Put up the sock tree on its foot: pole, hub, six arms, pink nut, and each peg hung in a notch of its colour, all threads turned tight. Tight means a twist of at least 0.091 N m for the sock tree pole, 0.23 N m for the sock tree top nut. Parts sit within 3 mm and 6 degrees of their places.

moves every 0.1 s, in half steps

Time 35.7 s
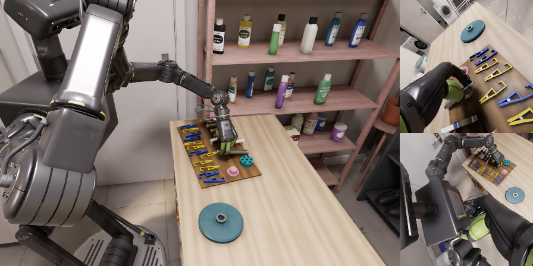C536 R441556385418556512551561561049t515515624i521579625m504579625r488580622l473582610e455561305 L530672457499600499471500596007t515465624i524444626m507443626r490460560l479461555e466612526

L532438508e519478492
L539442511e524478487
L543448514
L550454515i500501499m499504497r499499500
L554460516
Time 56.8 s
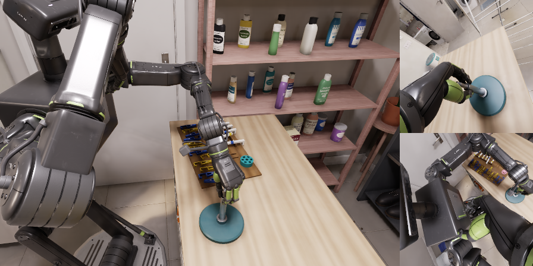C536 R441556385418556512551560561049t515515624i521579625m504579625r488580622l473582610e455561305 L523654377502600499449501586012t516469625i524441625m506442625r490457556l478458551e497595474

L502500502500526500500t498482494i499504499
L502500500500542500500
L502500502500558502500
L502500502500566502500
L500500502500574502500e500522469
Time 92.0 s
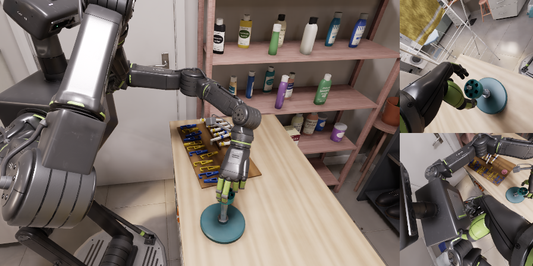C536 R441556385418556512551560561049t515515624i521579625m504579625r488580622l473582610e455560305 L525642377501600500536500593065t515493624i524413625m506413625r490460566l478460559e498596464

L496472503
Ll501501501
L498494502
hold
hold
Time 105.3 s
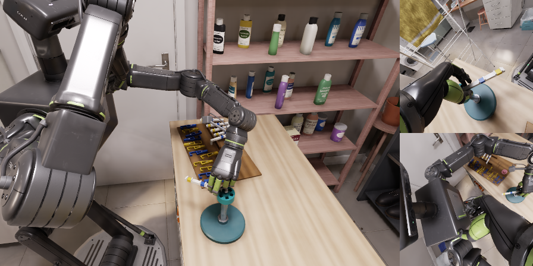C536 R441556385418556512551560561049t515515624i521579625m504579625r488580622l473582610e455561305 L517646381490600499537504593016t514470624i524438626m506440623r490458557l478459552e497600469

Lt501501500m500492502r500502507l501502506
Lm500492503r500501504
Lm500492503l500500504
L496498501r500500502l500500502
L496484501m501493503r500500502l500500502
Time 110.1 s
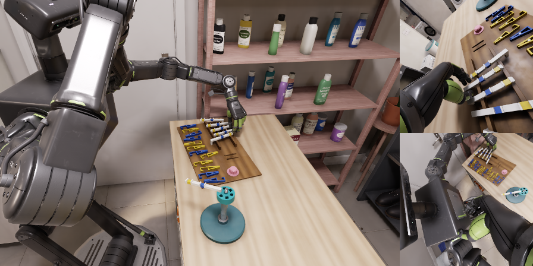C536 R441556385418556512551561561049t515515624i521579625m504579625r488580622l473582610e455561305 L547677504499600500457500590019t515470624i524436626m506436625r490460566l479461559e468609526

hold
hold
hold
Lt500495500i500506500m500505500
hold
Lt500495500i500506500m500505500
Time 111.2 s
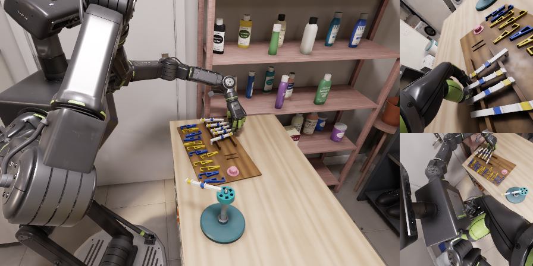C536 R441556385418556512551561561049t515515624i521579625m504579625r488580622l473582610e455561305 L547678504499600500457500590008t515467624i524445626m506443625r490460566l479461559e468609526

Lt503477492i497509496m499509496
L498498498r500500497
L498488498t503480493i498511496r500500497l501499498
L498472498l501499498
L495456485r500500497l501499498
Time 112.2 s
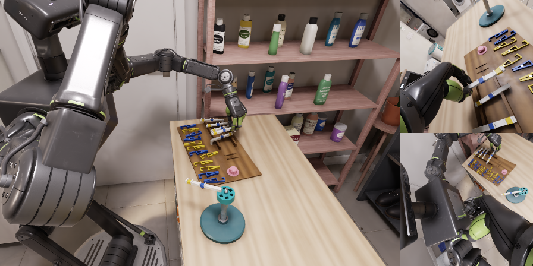C536 R441556385418556512551561561049t515515624i521579625m504579625r488580622l473582610e455561305 L543661483502600501456500590006t515464624i524444626m507443625r490459557l478459552e463601531

L476462397501496494500
L476462397501496494500r500499499l500499499
L476462397501496494500
L474462397501496496500
L473462395499496496500
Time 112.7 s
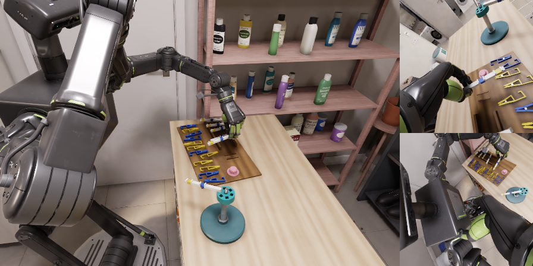C536 R441556385418556512551561561049t515515624i521579625m504579625r488580622l473582610e455561305 L537652457508600502453502588006t515464624i524444626m507443625r490458556l478458551e467599529

L476464397499496496500e537488470
L476464399497496496500e542488463
L476464399496494499500e545494457
L476466399494494503500e547494450
L476466399493496503500e547492446
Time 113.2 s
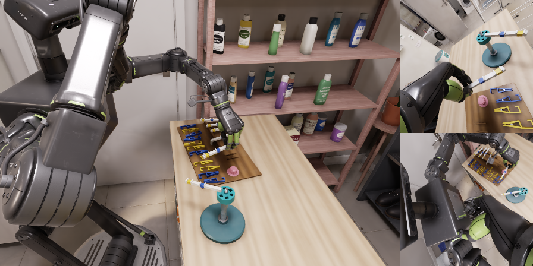C536 R441556385418556512551561561049t515515624i521579625m504579625r488580622l473582610e455561305 L531642429509600500449505586006t515464624i524444626m507443625r490458556l478458551e479596518

L476466399491496504500
L476468399491496506500
L476468399491496506500
L476470399491494506500
L476474399491494506500e535494420
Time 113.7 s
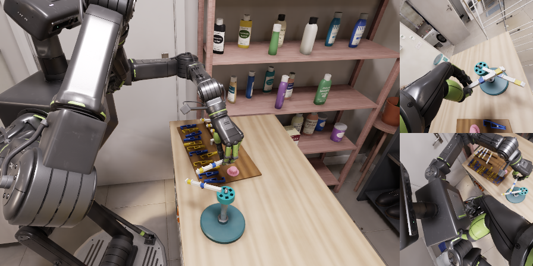C536 R441556385418556512551561561049t515515624i521579625m504579625r488580622l473582610e455561305 L524633397503600491445509583006t515464624i524444626m507443625r490458556l478458551e491595499

L476478397491496506500e531490419
L477492401493496505500
L478514408494496503500
L483528432494498501500
L489534465
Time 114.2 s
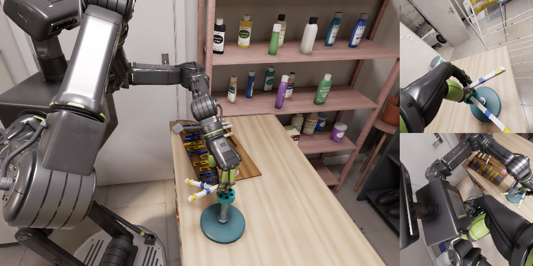C536 R441556384418556512551560561049t515515624i521579625m504579625r488580622l473582610e455561305 L518636373499599486442511581006t515464624i524444626m507443625r490458556l478458551e497596478

L496526489
L498510500
hold
hold
hold
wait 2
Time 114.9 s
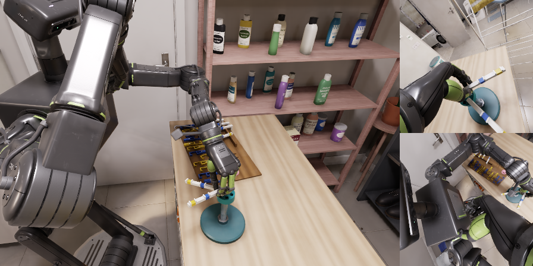C536 R441556385418556512551560561049t515515624i521579625m504579625r488580622l473582610e455561305 L518639372500599486442512581006t515464624i524444626m507443625r490458556l478458551e497599477

L499500506
hold
Li497512495r499499499
hold
hold
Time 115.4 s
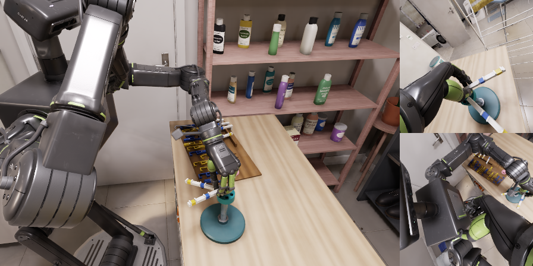C536 R441556385418556512551560561049t515515624i521579625m504579625r488580622l473582610e455561305 L518639373500599485442512581006t515464624i524444626m507443625r490457556l478458551e497599477

L495500505496496499500
L491502508489494496500
L491504508489494496500
L493504505494496499500
L497504505496498501500
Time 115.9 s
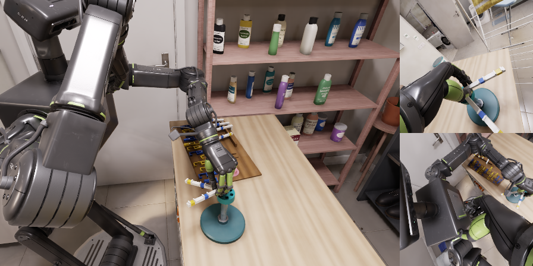C536 R441556385418556512551560561049t515515624i521579625m504579625r488580622l473582610e455561305 L517640374502598479439518577006t515464624i524444626m507443625r490457556l478458551e496602480

L499502504
hold
L496500503
L496502501504500499500
L498502500506500499500
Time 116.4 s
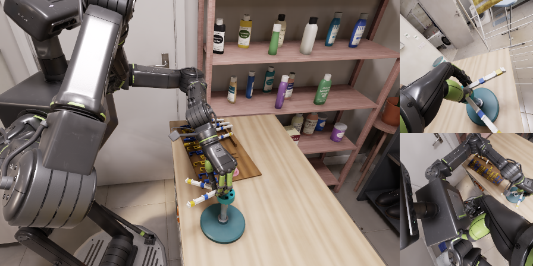C536 R441556385418556512551560561049t515515624i521579625m504579625r488580622l473582610e455561305 L517641374502598479439518577006t515464624i524444626m507443625r490457556l478458551e496603481

L500502498508502500500
L500502498508500500500
hold
L498500500502500500500
hold
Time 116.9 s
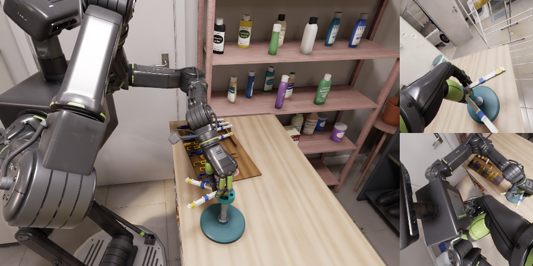C536 R441556385418556512551560561049t515515624i521579625m504579625r488580622l473582610e455561305 L517642374502599485439514578006t515464624i524444626m507443625r490457556l478458551e496601478

hold
hold
L498500500506502501500
L498502498510504500500
L497502496508502500500
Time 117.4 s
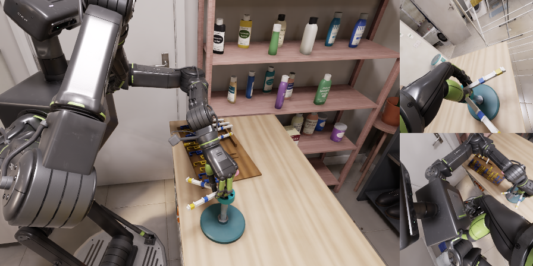C536 R441556385418556512551560561049t515515624i521579625m504579625r488580622l473582610e455561305 L517642373502599490441510580006t515464624i524444626m507443625r490457556l478458551e497600476

L498504498506502501500
L498506500
L498508502
L498510502
L500510502e500500498
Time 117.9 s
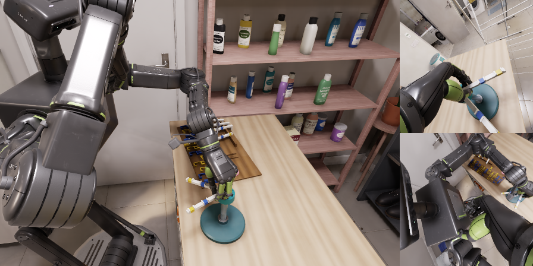C536 R441556385418556512551560561049t515515624i521579625m504579625r488580622l473582610e455561305 L517644373502600492441508580006t515464624i524444626m507443625r490457556l478458551e497600474

L498508502
L498506502
Li498511496m499508497
hold
hold
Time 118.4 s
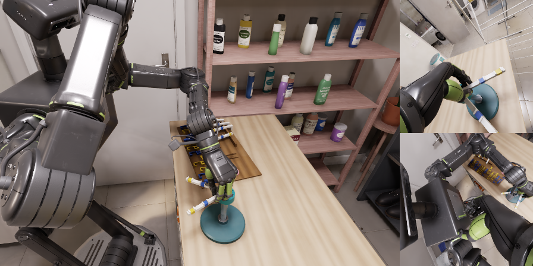C536 R441556385418556512551560561049t515515624i521579625m504579625r488580622l473582610e455561305 L517645373502600491441508580006t515464624i524444626m507443625r490457556l478458551e497600474

L498498502500500500500
hold
hold
hold
L498498502
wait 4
L498500502t502490497i499506498m499504498
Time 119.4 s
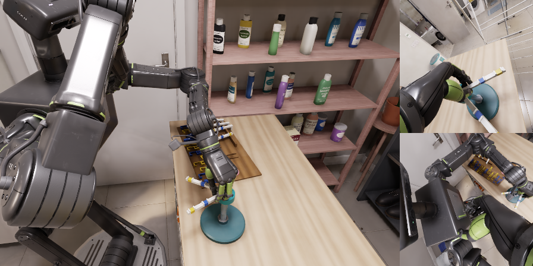C536 R441556385418556512551560561049t515515624i521579625m504579625r488580622l473582610e455561305 L517645373502600492441508580006t515464624i524444626m507443625r490457556l478458551e497600474

L498502502t500499500i500501500m500501500
L498504502t500502500i500498500m500498500
Lt500504500i500496500m500495500
Lt500505499i500492499m500493500r500501502l500501501
Li499493499m500492501r501503503l501502505
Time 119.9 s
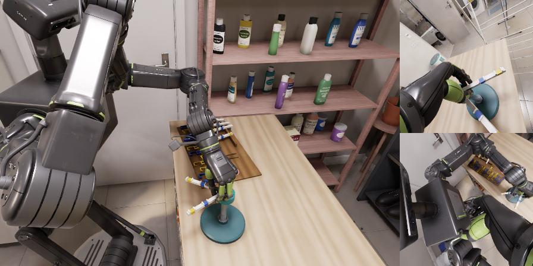C536 R441556385418556512551560561049t515515624i521579625m504579625r488580622l473582610e455561305 L517646373502600492441508580013t515469624i525440626m506440624r490457556l478458551e497600474

Lt500501500i499496500r500502506l500502503
Lm500494502r500501504l501502505
Li500501500l501501504
Lr500500502l501501504
L498490502m500496502r500500502l500500502
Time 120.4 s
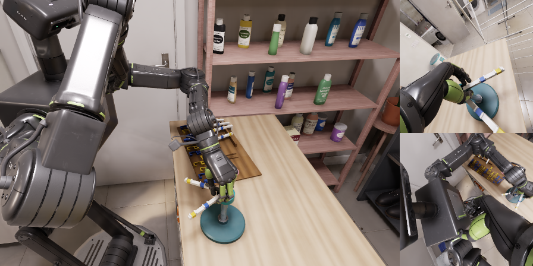C536 R441556385418556512551560561049t515515624i521579625m504579625r488580622l473582610e455561305 L517646373502600491441508580018t515470624i524437625m506436624r490460562l479461558e497600475

L498474502r500500502l500500502
L500456518498500500500m500500501r500500502
L501446547498502502500m500503500r500500502
L503456577499504504500m500504499r500500502
L505482599497506507500
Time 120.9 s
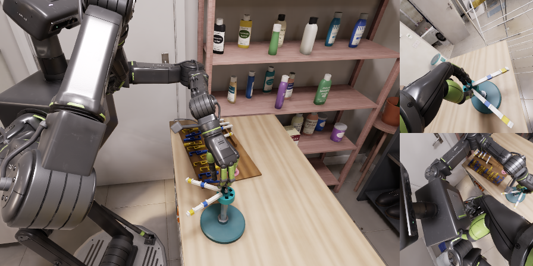C536 R441556384418556512551560561049t515515624i521579625m504579625r488580622l473582610e455561305 L518636382500600491442508581019t515470624i524437625m506435626r490460565l478461560e496596484

L507506609496506511500e469504600
L507518609494506513500
L508522606494506513500
L507526607496504511500
L504528605498504509500
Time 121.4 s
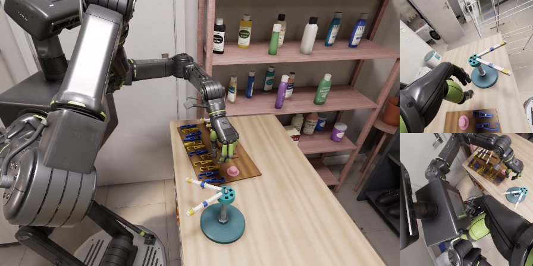C536 R441556385418556512551560561049t515515624i521579625m504579625r488580622l473582610e455561305 L520641412489598486445506584018t515470624i524437625m506436625r490460566l478461560e484599510

L504528605500506508500
L504528603501506504500e448500559
L504530603504504499500
L503532601506504497500
L501532602507504495500
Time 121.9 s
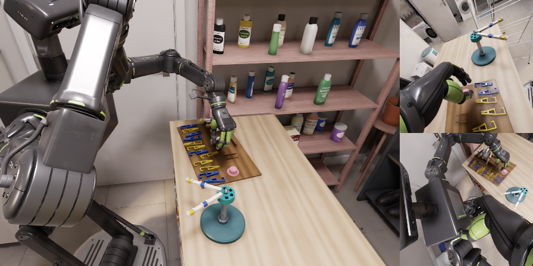C536 R441556385418556512551560561049t515515624i521579625m504579625r488580622l473582610e455561305 L522649438486598488448504586018t515470624i524437625m506437625r490460566l478461560e469601527

L499532602508504490500
L499532600510502488500
L499534598510502488500
L499536598510502490500
L500542594509500492500
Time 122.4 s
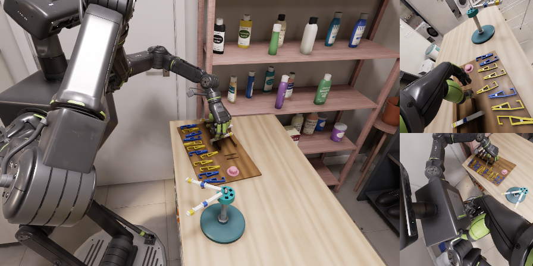C536 R441556385418556512551561561049t515515624i521579625m504579625r488580622l473582610e455561305 L523660470496600496451501587018t515470624i524437625m506437625r490460566l478461560e454600537

L500546586507500495500
L498546564
L499540535502500498500
L499526515502500498500
hold
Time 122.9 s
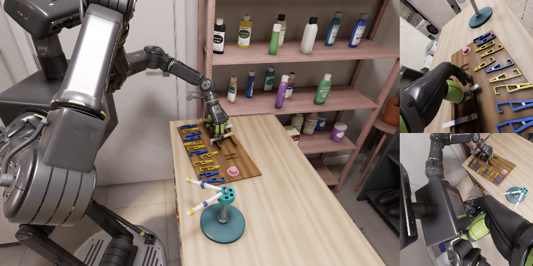C536 R441556385418556512551561561049t515515624i521579625m504579625r488580622l473582610e455561305 L523671485499600499451500587018t515470624i524437625m506437625r490460566l478461560e449601539

L497500496
hold
hold
hold
hold
L499496494
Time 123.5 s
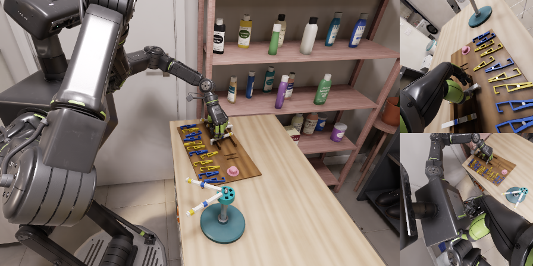C536 R441556385418556512551561561049t515515624i521579625m504579625r488580622l473582610e455561305 L523672485499600500451500587018t515470624i524437625m506437625r490460566l478461560e449601539

hold
L497496496
hold
hold
L498506500502500500500
L498514500
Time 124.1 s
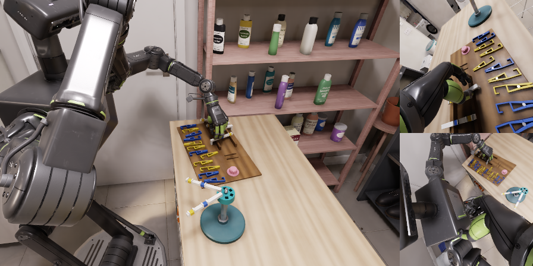C536 R441556385418556512551561561049t515515624i521579625m504579625r488580622l473582610e455561305 L523672484500600500451500587018t515470624i524437625m506437625r490460566l478461560e449601539

L498518498
L498516498
L498514498
L498512498e509498496
L498506498e509498496
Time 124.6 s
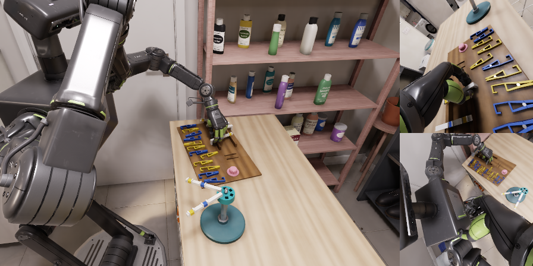C536 R441556385418556512551561561049t515515624i521579625m504579625r488580622l473582610e455561305 L523677484499600500451499587018t515470624i524437625m506437625r490460566l478461560e451602538

L500500500
L498500500
hold
Lt500495500i500505500m500504501
hold
Lt500495500i500505500m500504500
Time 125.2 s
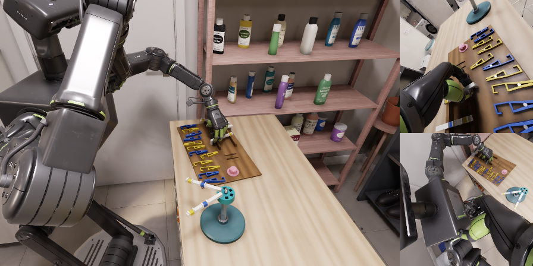C536 R441556385418556512551561561049t515515624i521579625m504579625r488580622l473582610e455561305 L524677484500600500451500587010t515466625i524441625m506440625r490460566l478461560e451602538

Lt500495500i500505500m500505500
Lt499500500m500505500
Lt500496498i499502499m500501499
Lt501488496i499504498m500503498r500500498l501500498
Lt502479493i498507497m499506497r500500497l501500497
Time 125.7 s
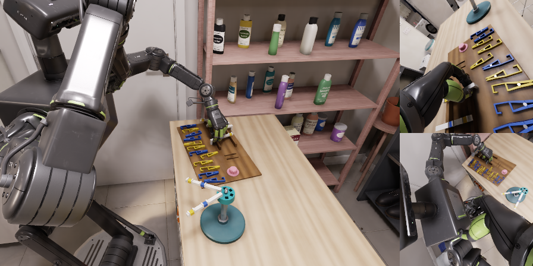C536 R441556385418556512551561561049t515515624i521579625m504579625r488580622l473582610e455561305 L524677484500600500451500587007t515464624i524443625m507442625r490460565l479461559e451602538

L498498498t502479492i498509496m499508496
L498482498i498510496m499509496r500500497l501500497
L499466494502502500500t503481493r500500497
L499450472502510500500l501500498
L499444445502520500500r500500497l500500498
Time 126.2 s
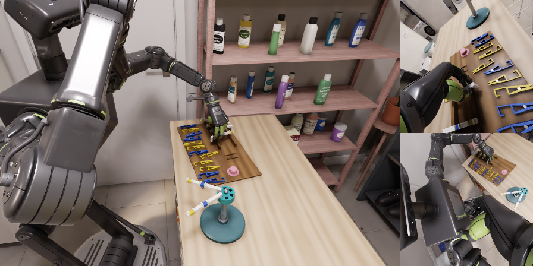C536 R441556386418556512551561561049t515515624i521579625m504579625r488580622l473582610e455561305 L523670480500600501456499590006t515463624i524443625m506442625r490460560l479461555e451601538

L502452424506528499500
L502464414508534500500r500499497l500500498
L502468414510536500500
L502470416512534500500e567500454
L500472418514534499500r499499499l500499499
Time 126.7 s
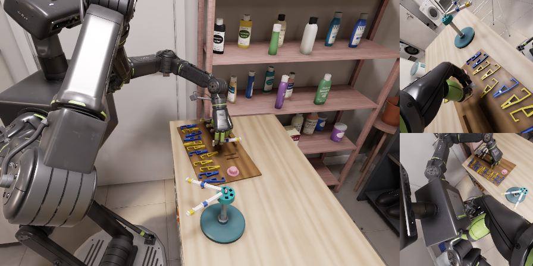C536 R441556385418556512551561561049t515515624i521579625m504579625r488580622l473582610e455561305 L524660458502599511486489598006t515463624i524443625m506442625r490459557l479461553e466602529

L500470418514534499500
L502470416514534499500
L501470412514534499500r500499499l500499499
L502468408513534502500e567484416
L501464402511534502500
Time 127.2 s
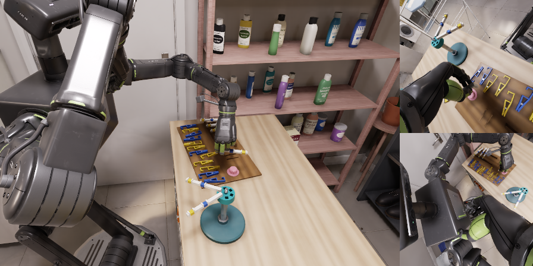C536 R441556385418556512551561561049t515515624i521579625m504579625r488580622l473582610e455561305 L525653437507597522516478596006t515463624i524443625m506442625r490458556l478459551e484600510

L503462400506532501500
L503460400500528500500
L503460400496524499500
L503460402491520498500e526484415
L505460401487516498500e520482417
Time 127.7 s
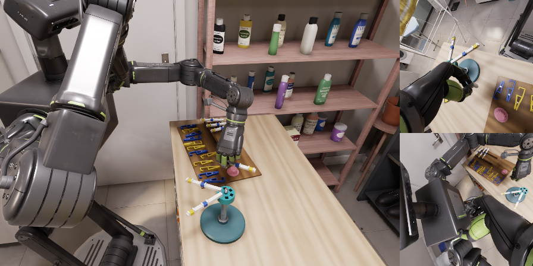C536 R441556385418556512551560561049t515515624i521579625m504579625r488580622l473582610e455561305 L527642406513598518541478589006t515463624i524443625m506442625r490458556l478459551e496596485

L508458403483512497500
L506460403483508497500
L508464405485504495500
L508480407489502494500
L508498415493500493500
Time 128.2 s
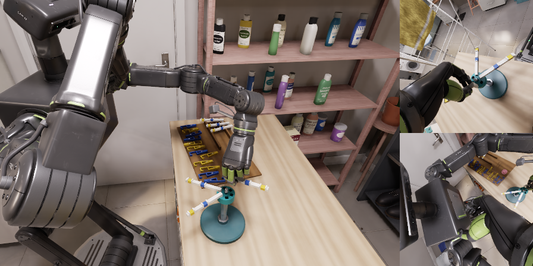C536 R441556385418556512551560561049t515515624i521579625m504579625r488580622l473582610e455561305 L530634379517599505546488588006t515463624i524443625m506442625r490458556l478459551e498593462

L503516444495498495500
L500526478
L500518498
hold
hold
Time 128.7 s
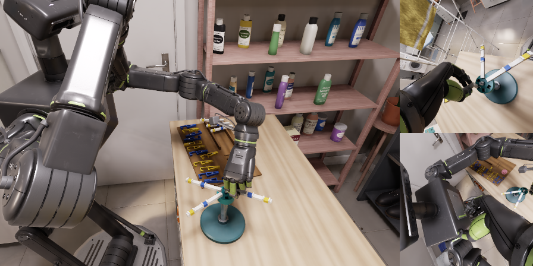C536 R441556385418556512551560561049t515515624i521579625m504579625r488580622l473582610e455560305 L530638373518598503545489589006t515463624i524443625m506442625r490458556l478459551e497596455

hold
hold
hold
hold
L497498507
